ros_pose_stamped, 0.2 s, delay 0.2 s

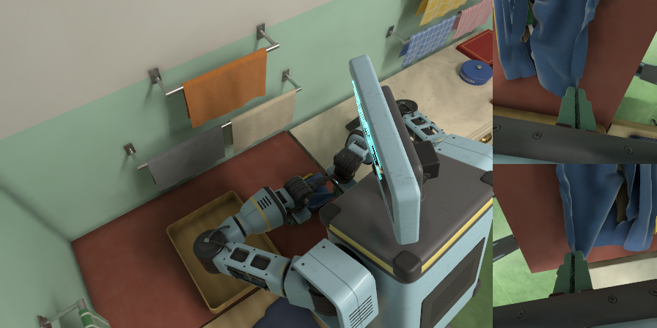R 294 -110 75, -1 0 -100, 100 -9 -1, 3. L 315 91 75, -1 1 -100, -100 9 1, 3. Base. Camera -16 511 1220, 45 -32 -83, -61 -79 -3
right_pose: {position: {x: 0.2942, y: -0.1096, z: 0.0746}, orientation: {x: -0.739, y: -0.674, z: 0.004, w: 0.003}}
right_gripper: {position: 0.0028}
left_pose: {position: {x: 0.3147, y: 0.0905, z: 0.0746}, orientation: {x: 0.676, y: -0.737, z: -0.009, w: 0.000}}
left_gripper: {position: 0.0029}
base: {forward: 0.0000, left: 0.0000, turn_left: 0.000}

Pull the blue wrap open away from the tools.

right_pose: {position: {x: 0.2942, y: -0.1096, z: 0.0745}, orientation: {x: -0.739, y: -0.674, z: 0.005, w: 0.003}}
right_gripper: {position: 0.0057}
left_pose: {position: {x: 0.3147, y: 0.0905, z: 0.0745}, orientation: {x: 0.676, y: -0.737, z: -0.009, w: 0.000}}
left_gripper: {position: 0.0053}
base: {forward: 0.0002, left: 0.0001, turn_left: -0.001}
